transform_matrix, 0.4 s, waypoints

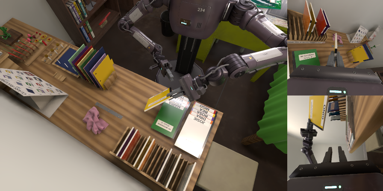R 387 -14 68, 71 68 20, 15 13 -98, 20. L 610 40 275, 49 -71 -50, -46 -70 54, 6. Base. Camera 929 99 950, -37 -23 -90, -40 92 -8
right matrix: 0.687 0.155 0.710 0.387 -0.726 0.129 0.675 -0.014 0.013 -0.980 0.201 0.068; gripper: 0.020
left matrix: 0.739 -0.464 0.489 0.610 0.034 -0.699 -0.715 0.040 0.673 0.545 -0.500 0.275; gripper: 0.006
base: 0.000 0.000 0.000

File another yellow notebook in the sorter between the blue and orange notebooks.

right matrix: 0.628 0.010 0.778 0.383 -0.778 0.009 0.628 0.031 0.000 -1.000 0.014 0.030
left matrix: 0.591 -0.408 0.696 0.628 0.062 -0.837 -0.544 0.061 0.804 0.365 -0.469 0.277; gripper: 0.000
